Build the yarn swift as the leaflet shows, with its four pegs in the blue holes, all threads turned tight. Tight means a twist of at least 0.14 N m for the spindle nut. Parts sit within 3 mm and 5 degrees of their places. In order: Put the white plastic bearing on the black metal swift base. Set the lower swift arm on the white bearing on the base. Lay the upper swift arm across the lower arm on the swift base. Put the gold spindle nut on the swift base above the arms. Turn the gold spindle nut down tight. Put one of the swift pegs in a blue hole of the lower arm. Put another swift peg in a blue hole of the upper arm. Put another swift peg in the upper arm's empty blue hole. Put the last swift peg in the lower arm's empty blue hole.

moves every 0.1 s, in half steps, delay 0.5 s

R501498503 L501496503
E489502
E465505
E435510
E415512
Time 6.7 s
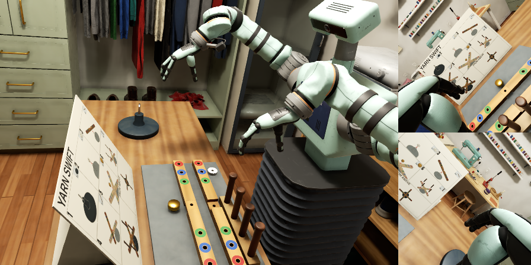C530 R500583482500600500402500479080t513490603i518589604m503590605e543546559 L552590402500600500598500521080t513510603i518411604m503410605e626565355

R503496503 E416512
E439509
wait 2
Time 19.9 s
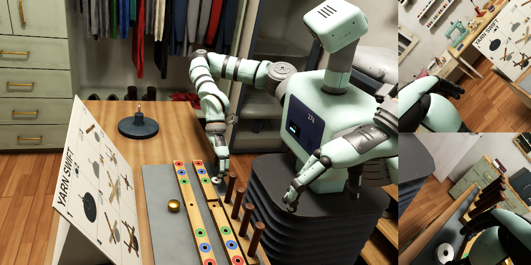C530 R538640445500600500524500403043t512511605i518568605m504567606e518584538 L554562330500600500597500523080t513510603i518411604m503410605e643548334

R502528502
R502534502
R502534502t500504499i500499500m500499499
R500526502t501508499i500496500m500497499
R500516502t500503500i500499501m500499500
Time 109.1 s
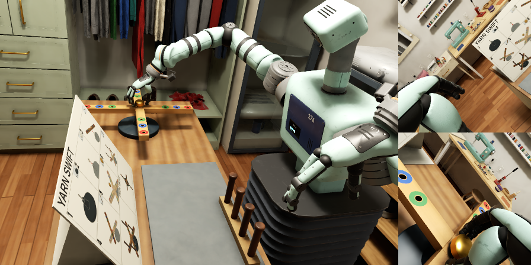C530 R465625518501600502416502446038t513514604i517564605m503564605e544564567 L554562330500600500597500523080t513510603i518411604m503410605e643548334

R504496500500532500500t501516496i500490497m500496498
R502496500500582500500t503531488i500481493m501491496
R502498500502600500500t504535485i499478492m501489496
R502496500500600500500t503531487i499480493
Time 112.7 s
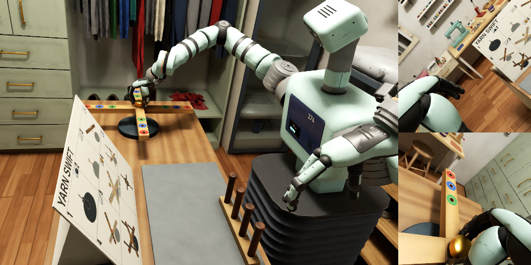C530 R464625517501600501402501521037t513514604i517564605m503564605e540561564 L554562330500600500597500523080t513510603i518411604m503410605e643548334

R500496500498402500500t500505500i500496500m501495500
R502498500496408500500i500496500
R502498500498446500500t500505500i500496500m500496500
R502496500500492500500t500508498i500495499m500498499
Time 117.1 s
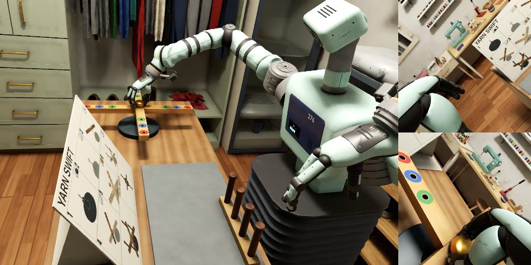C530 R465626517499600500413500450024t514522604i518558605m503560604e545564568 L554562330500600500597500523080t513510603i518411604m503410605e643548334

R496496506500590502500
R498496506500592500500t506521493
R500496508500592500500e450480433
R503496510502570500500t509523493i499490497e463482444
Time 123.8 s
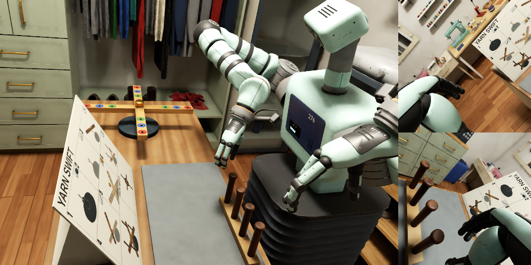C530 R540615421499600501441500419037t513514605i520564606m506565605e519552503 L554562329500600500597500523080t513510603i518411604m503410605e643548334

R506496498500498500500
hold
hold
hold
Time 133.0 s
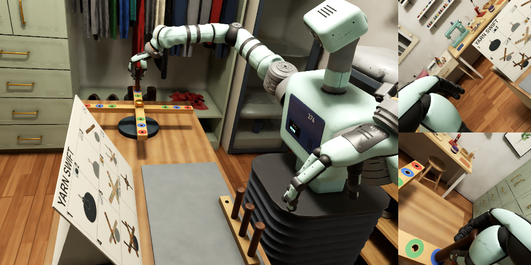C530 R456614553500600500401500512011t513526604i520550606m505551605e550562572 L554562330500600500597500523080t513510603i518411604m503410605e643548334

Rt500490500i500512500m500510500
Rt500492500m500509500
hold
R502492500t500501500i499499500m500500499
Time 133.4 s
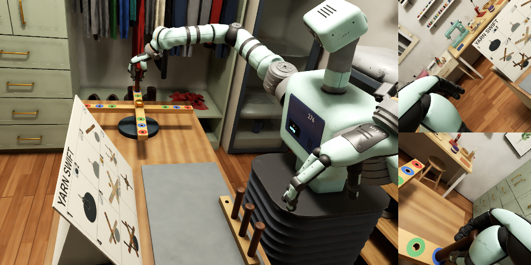C530 R456614553499600500401500512015t513524605i521552606m506553605e550562572 L554562330500600500597500523080t513510603i518411604m503410605e643548334

R504474500t500498500i499501500m500502500
R504452500
R502428500t500498500
R506418492500498500500
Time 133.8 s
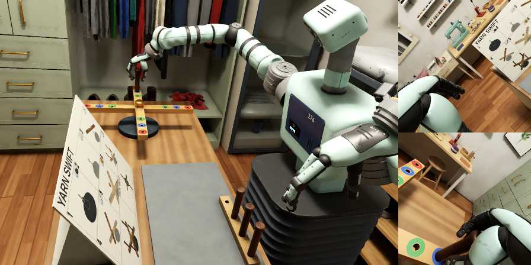C530 R456614553499600500401500512034t513516605i521563606m506562605e550562572 L554562330500600500597500523080t513510603i518411604m503410605e643548334

R520436459500492500500
R534462426502486500500
R541484410500482500500
R543494406500480500500e500490496
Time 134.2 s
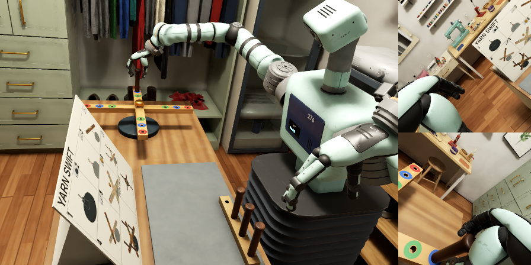C530 R456607553499600500401500512037t513514605i520564606m506564605e551561572 L554562330500600500597500523080t513510603i518411604m503410605e643548334

R543498406500480500500e496488492
R543500404498480498500
R545500401498480498500
R545500403498480500500
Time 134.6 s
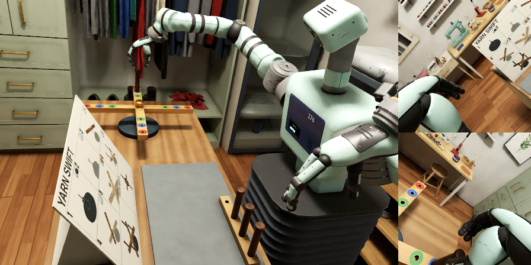C530 R461595542499600500400499504037t513514605i520564606m506565605e552559572 L554562330500600500597500523080t513510603i518411604m503410605e643548334

R547502405500480500500
R549504407500480498500
R551506409498480498500
R553508411498480498500
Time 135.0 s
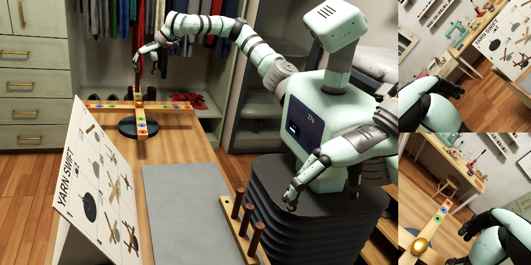C530 R470596521499600500401499489037t513514605i520564606m506565605e551557570 L554562330500600500597500523080t513510603i518411604m503410605e643549334

R555508413498480500500
R559510413500480500500
R562512417500482498500e466486460
R562514419498482498500
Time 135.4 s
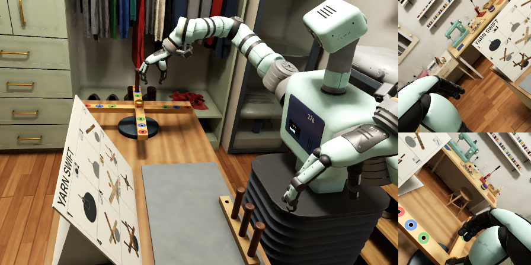C530 R480597499499600501403499474037t513514605i520564606m506565605e545555566 L554562330500600500597500523080t513510603i518411604m503410605e643549334

R562514419498480500500
R562514419500480500500
R562514419500480500500
R564514418498480498500
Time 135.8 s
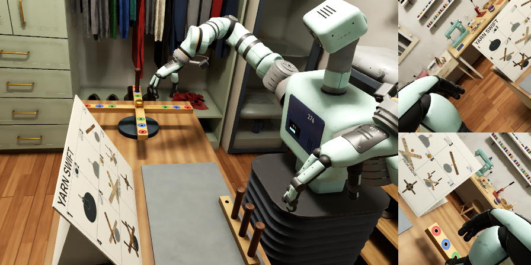C530 R492599479499600501408500460037t513514605i520564606m506565605e538553558 L554562330500600500597500523080t513510603i518411604m503410605e643549334

R564514418498480498500
R564514418498480500500
R562514419498482500500
R562514421500482500500
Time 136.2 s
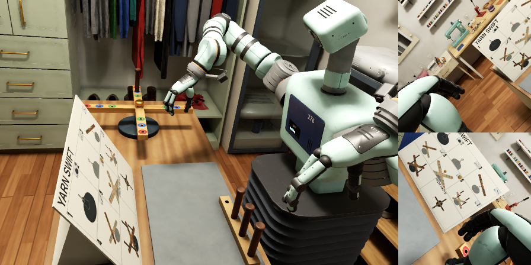C530 R506603461499600501415500447037t513514605i520564606m506565605e529551545 L554562330500600500597500523080t513510603i518411604m503410605e643549334

R562514421500480500500
R562514421498480500500
R562514421498480498500
R560514423498480498500
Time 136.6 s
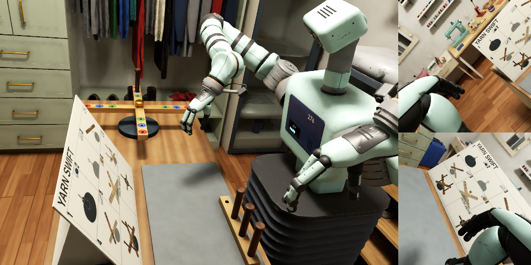C530 R519607442499600500424500434037t513514605i520564606m506565605e522550527 L554562330500600500597500523080t513510603i518411604m503410605e643549334

R556512427498482500500
R551510435498484500500
R537506452498488500500
R524504471498492500500
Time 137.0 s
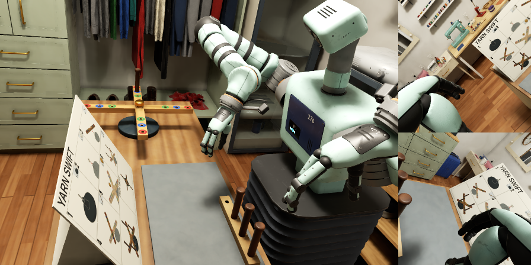C530 R533611423500600501435500424037t513514605i520564606m506565605e519551505 L554562329500600500597500523080t513510603i518411604m503410605e643549334

R515502483
R509498489498498500500
hold
R502498502
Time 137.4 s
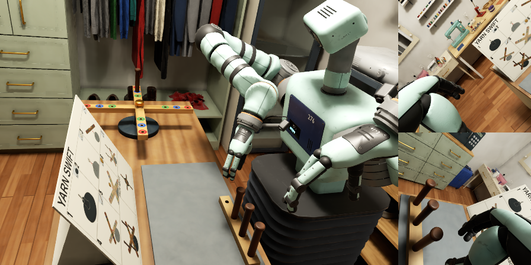C530 R545614407500600501445501416037t513514605i520564606m506565605e521553489 L554562329500600500597500523080t513510603i518411604m503410605e643549334

hold
hold
hold
hold
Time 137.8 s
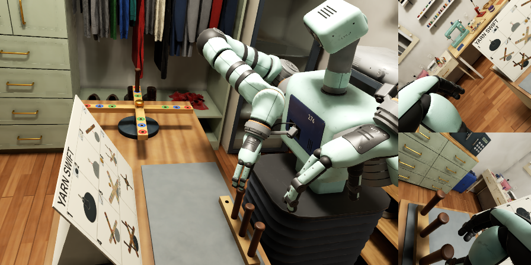C530 R548615403500600500448500415037t513514605i520564606m506565605e522554485 L554562330500600500597500523080t513510603i518411604m503410605e643549334

hold
R500496506
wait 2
R502502502
R502518502
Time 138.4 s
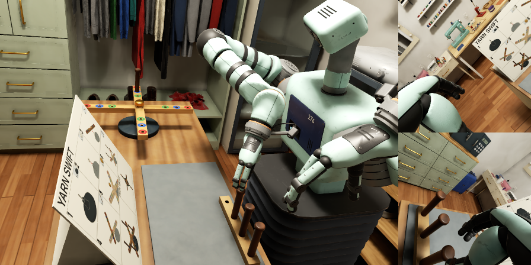C530 R548615403500600500448500415037t513514605i520564606m506565605e522554485 L554562330500600500597500523080t513510603i518411604m503410605e643549334

R502538502t500504500i500496500m500497500
R502552502t500506500i500494500m500495500
R502558504m500495500
R500552504500498500500i500497499m500498499
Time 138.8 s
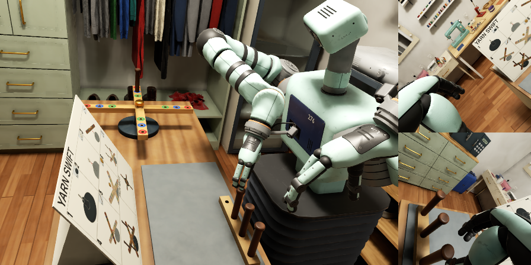C530 R547615403500600500448500415037t513514605i520564606m506565605e522554486 L554562330500600500597500523080t513510603i518411604m503410605e643549334

R502538502t500507499i500496499m500497499
R502518502t500504500i500494500m500495500
Rt500504500i500492501m500490501
Rt500503500i500496500m500490500
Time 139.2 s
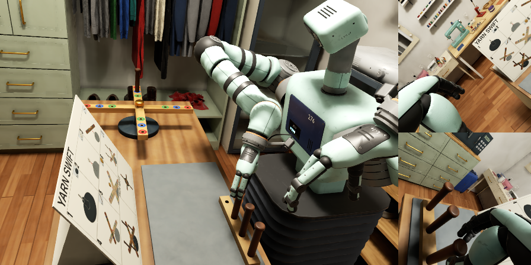C530 R547627403500600500448500415028t513519605i520560606m506561605e520561483 L554562329500600500597500523080t513510603i518411604m503410605e643549334

Rt500504500i500495500m500495500
Rt500502500
Rt500504499i500497499m500498499
Rt500507498i500496498m500496498
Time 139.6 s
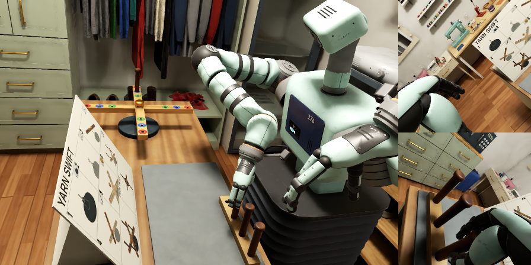C530 R547632403500600500449500414018t513524604i520554606m506556605e519566482 L554562330500600500597500523080t513510603i518411604m503410605e643549334

Rt500505498m500497498
Rt500506498i500496499m499496499
hold
R502494504
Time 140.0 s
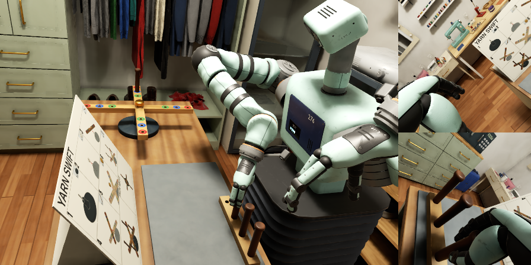C530 R547632403500600500449500414013t513525605i520550606m506551606e519566482 L554562330500600500597500523080t513510603i518411604m503410605e643549334

R502478504
R500458504
R494446508500502500500
R485442517500504500500
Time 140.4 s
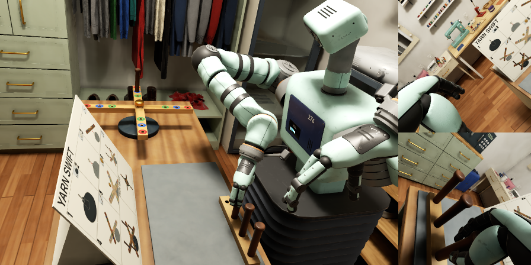C530 R548632403500600500449500414012t513525604i521549605m505550605e519566482 L554562330500600500597500523080t513510603i518411604m503410605e643549334

R462452536500508500500
R441466557500514500500
R430470568500516500500
R426470570500516500500t501508498i499496499
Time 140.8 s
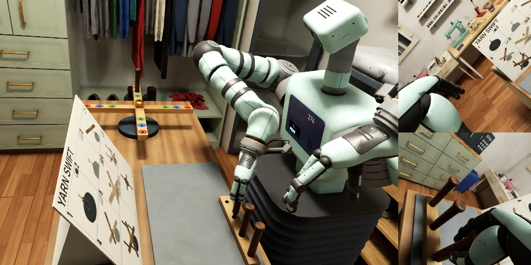C530 R547625404500600500448500415011t513525604i521549605m505550605e520560485 L554562329500600500597500523080t513510603i518411604m503410605e643549334

R426470568500516500500m500496498
R428470568502516500500t501509498i498495499
R426468568502516502500
R426468570500518502500
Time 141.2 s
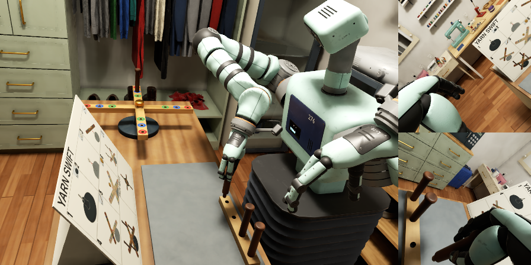C530 R535616414500600500441500420011t513525604i521549605m505550605e518555500 L554562330500600500597500523080t513510603i518411604m503410605e643549334

R426470570500518500500
R426472570502516500500
R426472570502516502500
R426474570500516502500
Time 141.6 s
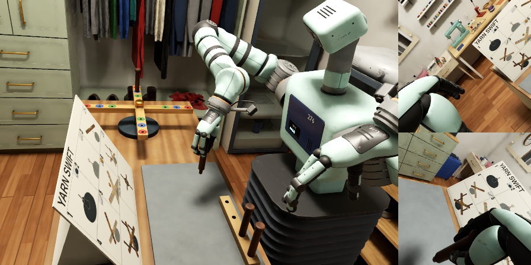C530 R518610429500600500431500427011t513526604i520549606m505550605e519553519 L554562330500600500597500523080t513510603i518411604m503410605e643549334

R426478570500518500500
R426482570500518500500
R424488570500516502500
R424496572502516502500
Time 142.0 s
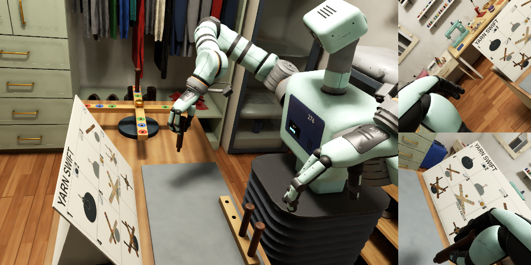C530 R501604445500600500422500437011t513526604i520549606m505550605e523553535 L554562330500600500597500523080t513510603i518411604m503410605e643549334

R424500572502516500500
R424502570500516500500
R424502570500518502500
R424502570500518502500e502508508
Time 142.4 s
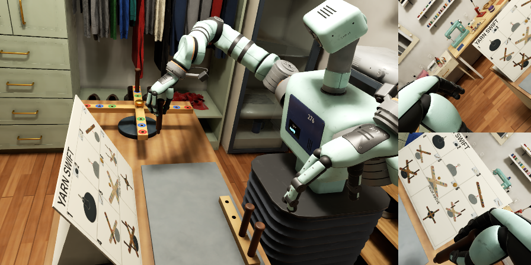C530 R484601460500600500415500447011t513526604i520549606m505550605e527555544 L554562330500600500597500523080t513510603i518411604m503410605e643549334

R424504570500516502500
R424504570500516502500
R426504570500516502500
R426504570502516502500
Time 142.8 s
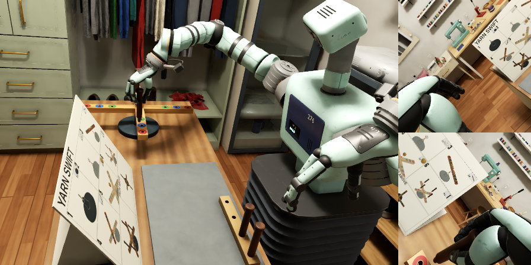C530 R466602476501600500409501459011t513526604i520549606m505550605e528559549 L554562330500600500597500523080t513510603i518411604m503410605e643549334

R426502568502516502500
R429502564500516502500
R441502553500514502500
R456502540500510502500
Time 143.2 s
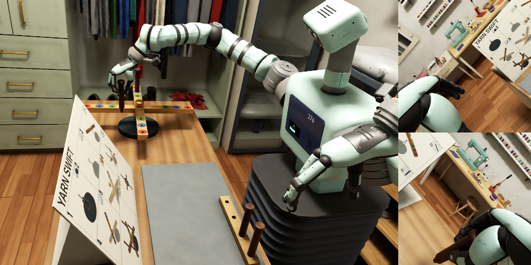C530 R449603492501600499405501470011t513526604i520549606m505550605e527561549 L554562330500600500597500523080t513510603i518411604m503410605e643548334

R471500526500506502500
R485498513500504502500
Rt501507498m501497499
R502496500t501506498i499496498m501498499
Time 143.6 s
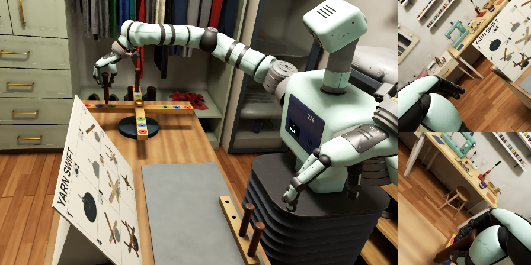C530 R433604507501600500402501481011t513526604i520549606m505550605e523565543 L554562330500600500597500523080t513510603i518411604m503410605e643548334

hold
Rt500506499
hold
hold
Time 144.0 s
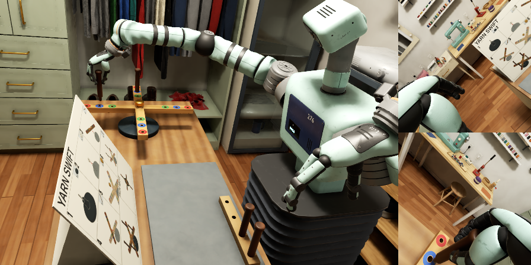C530 R429605510500600500401500485011t513526604i520549606m505550605e521567540 L554562330500600500597500523080t513510603i518411604m503410605e643548334

hold
R502498498
hold
hold
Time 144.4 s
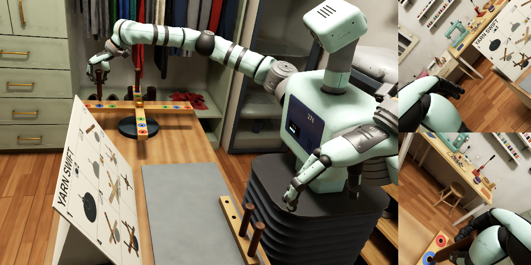C530 R429605510500600500401500485012t513525604i520549605m506550605e521567540 L554562330500600500597500523080t513510603i518411604m503410605e643548334

R504496502
hold
R502502502t502507498i500497499
R502516502
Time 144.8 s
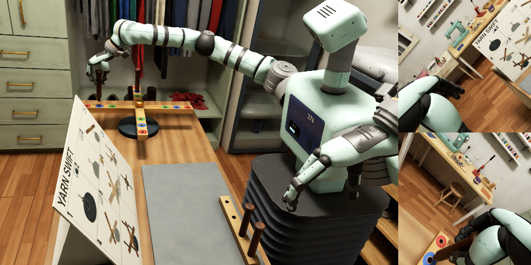C530 R429605510500600500401500485012t512525605i520549605m506550605e521567540 L554562330500600500597500523080t513510603i518411604m503410605e643548334

R502522502
R504516502
R504512502
R502512502
R502508502
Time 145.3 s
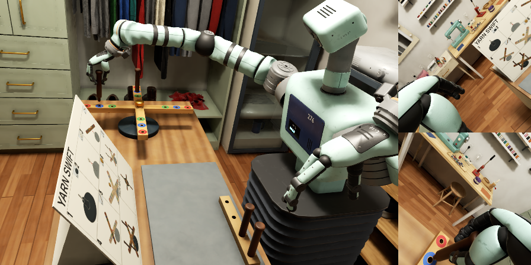C530 R429606510500600500401500485012t513525605i520549605m506550605e521568540 L554562330500600500597500523080t513510603i518411604m503410605e643548334

hold
hold
hold
R504508500
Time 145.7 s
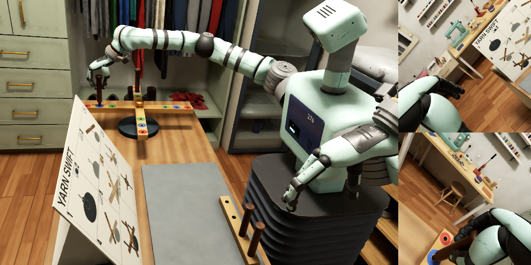C530 R429610510500600500401500485011t513525604i520549605m506550605e521570541 L554562330500600500597500523080t513510603i518411604m503410605e643548334

R504516500t500505499m500498500
R502512500t500502500i500499500m500499500
Rt500499500i500501500m500501500
Rt500499500i500502500
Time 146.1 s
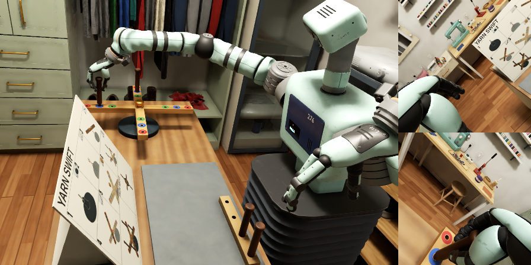C530 R429611510500600500401500485011t513525604i520549605m506550605e521570541 L554562330500600500597500523080t513510603i518411604m503410605e643548334

Rt500498500i500502500m500502500
Rt500498500i500503500m500503500
Rt500495500i500507500m500507500
Rt500491500i500512500m500511500
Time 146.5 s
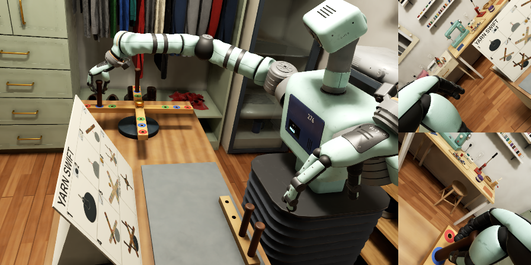C530 R429614510500600500401500485013t513525605i521550605m506551606e521571541 L554562330500600500597500523080t513510603i518411604m503410605e643548334

Rt500493500
hold
R502490502t500501500i499500500m499500500e500492494
R502472502t500498500i499501500m499502500
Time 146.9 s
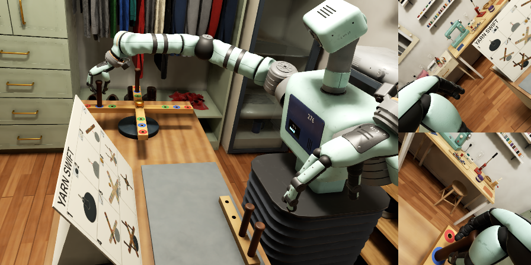C530 R429614510500600500401500485019t513522605i521554605m506554606e521571541 L554562330500600500597500523080t513510603i518411604m503410605e643548334

R504450502
R504428500i500502500
R514418493
R543438476502494500500
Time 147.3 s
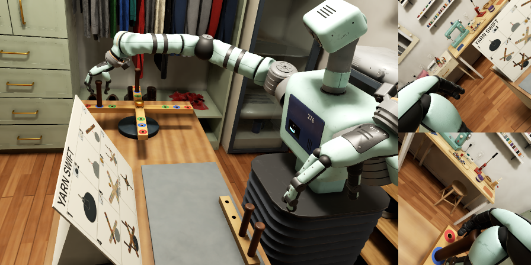C530 R429614510500600500401500485035t513516605i520563605m506563606e521570541 L554562330500600500597500523080t513510603i518411604m503410605e643548334

R570464458502488500500
R585486449500486500500
R589496447498484500500
R587502443498484498500e523484527
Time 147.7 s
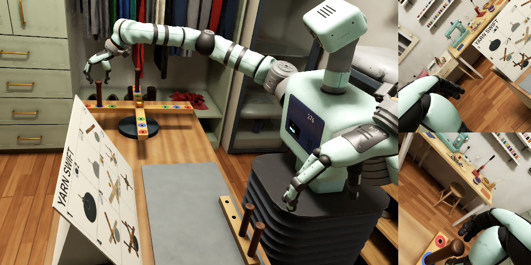C530 R430600510500600500401500485038t513514605i520564605m505565606e522564540 L554562330500600500597500523080t513510603i518411604m503410605e643548334

R585506437500484498500
R583508434500484498500
R580508432500484498500
R578508428498484498500
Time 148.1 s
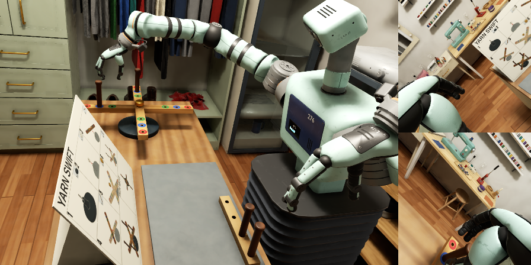C530 R447595499499600500403499475038t513514605i520564605m505565606e528560550 L554562330500600500597500523080t513510603i518411604m503410605e643548334

R576510428498484498500
R574512426500486498500
R572512424500486498500
R572514424500484498500
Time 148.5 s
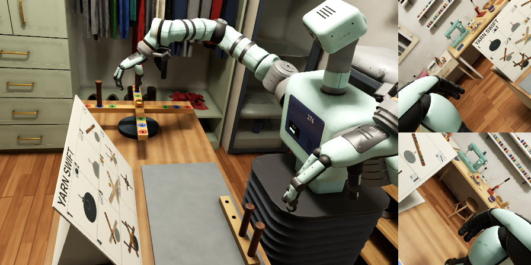C530 R464597484499600501407499464038t513514605i520564605m505565606e531557552 L554562330500600500597500523080t513510603i518411604m503410605e643549334

R572512426498484498500e482486459
R570510426498484498500e479488451
R572512426500484500500
R572512426500484500500
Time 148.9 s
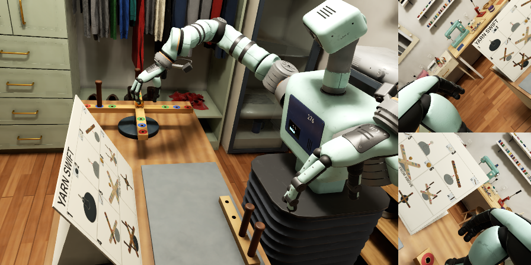C530 R480600467499600501411500453038t513514605i520564605m505565606e529556548 L554562330500600500597500523080t513510603i518411604m503410605e643549334

R570510426498486500500
R570512426498486498500
R570512428500484498500
R570512428500484500500
